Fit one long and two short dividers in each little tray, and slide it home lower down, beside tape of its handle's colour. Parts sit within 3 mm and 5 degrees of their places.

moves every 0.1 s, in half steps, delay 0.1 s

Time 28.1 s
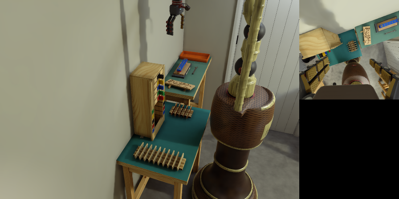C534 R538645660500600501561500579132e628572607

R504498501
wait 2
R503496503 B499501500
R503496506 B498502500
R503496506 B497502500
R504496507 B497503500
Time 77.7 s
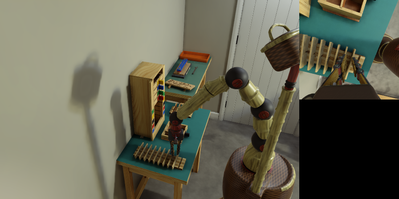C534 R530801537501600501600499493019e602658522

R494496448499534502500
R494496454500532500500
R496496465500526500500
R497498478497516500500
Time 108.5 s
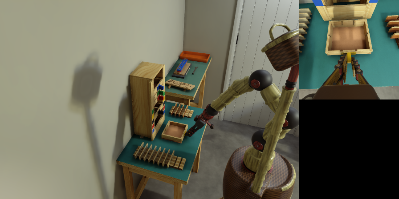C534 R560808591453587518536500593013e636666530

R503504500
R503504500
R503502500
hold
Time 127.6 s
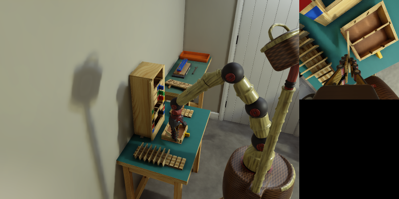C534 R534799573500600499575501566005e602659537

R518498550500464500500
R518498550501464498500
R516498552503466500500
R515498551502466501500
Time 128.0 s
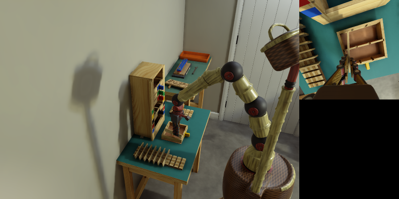C534 R537799584500600499554500584005e603660542

R515498541500472500500
R510496530500480500500
R507496515502488501500
hold
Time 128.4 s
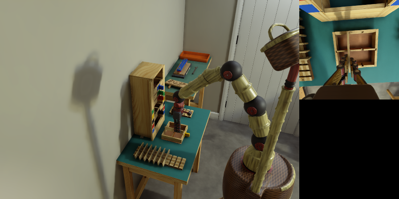C534 R539799592500600499538501593005e603661547

hold
hold
R502498501
R502500501
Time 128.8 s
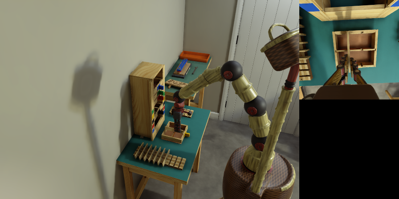C534 R539799592500600500537500593005e603661547

R502502501
R503506500
R503506500
R502506501
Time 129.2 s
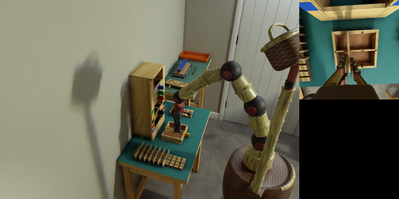C534 R539801592500600500537500593005e603661547

R502506501
R503508500
R503506500
R503506500
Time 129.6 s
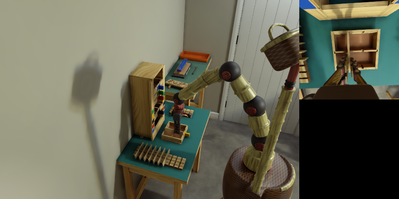C534 R539803593500600500537500593005e602662548

R503508500
R503510500
R503512500
R503512500
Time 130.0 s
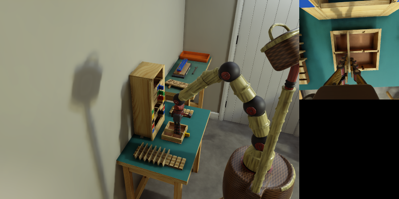C534 R539804593499600500537500593005e601663548

R503512500
R503510500
R503510500
R503512500
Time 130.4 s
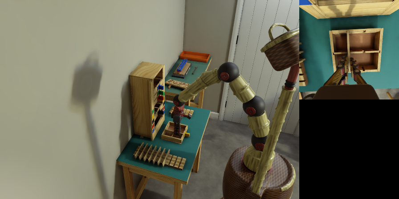C534 R539807593499600500537500593005e600664549

R503514500
R503516500
R503514500
R503508500
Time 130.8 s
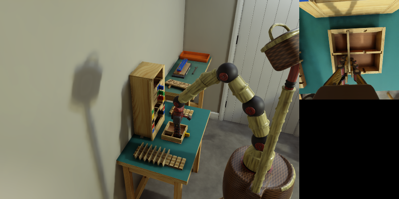C534 R539809593499600500537500593005e599665550

R503510500
hold
hold
R503514500498500496500
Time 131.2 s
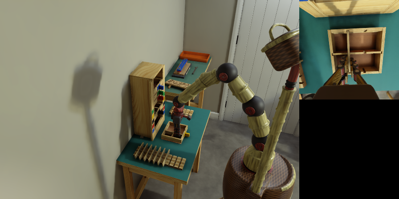C534 R539809593500600500537500593005e598666550

R503516500496500492500
R503516500498500493500
hold
hold
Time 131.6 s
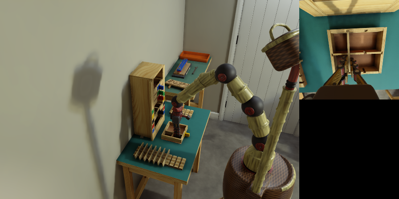C534 R539810593503600499537500593005e597667551

R502498501500500500500
hold
hold
hold
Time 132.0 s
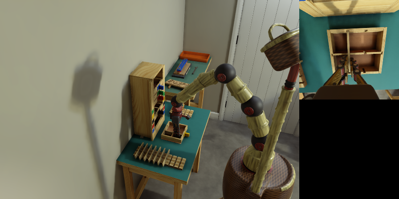C534 R539810593503600499537500593005e597667551

R503496500
hold
hold
hold
R503496500500500500513
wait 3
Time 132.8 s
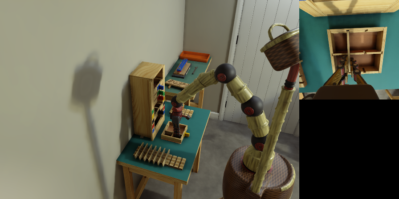C534 R539809593503600499537500593006e597667551

hold
hold
hold
R503494500
R504492498498500499500
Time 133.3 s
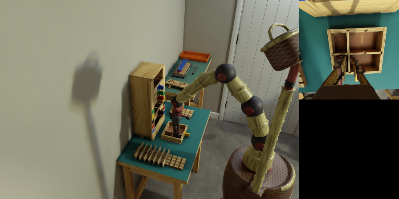C534 R539809593503600499537500593019e597667551

R504476498498502499500
R502454497
R496450485500510500500
R491468468500522500500
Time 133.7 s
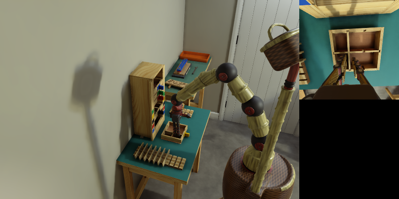C534 R539804592504600498538500593019e599664549

R484486458500530500500
R482496454500534500500
R481496451502536501500
R482496450502536501500
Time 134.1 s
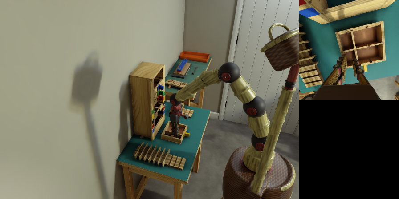C534 R535801584504600498556500583019e600662544

R482496450502536501500
R483498453500536500500
R483498453499534502500
R482498450499534502500
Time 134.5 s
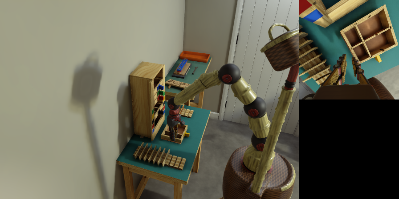C534 R531800573503600499577499564019e598661539

R484496451500536500500
R483496453502536501500
R481496451502534501500
R481496451500534500500
